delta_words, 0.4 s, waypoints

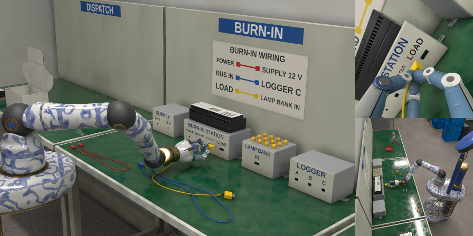R 112 715 1858, 79 6 61, -3 100 -5, 0, tips 0 -4 147, 7 3 142, -10 6 147. Base. Camera 1572, 0 30 95, 100 0 0

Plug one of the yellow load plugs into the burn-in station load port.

R right 7 down 2 near 6 cw 1t500512493i497498498m517490490 B500500500
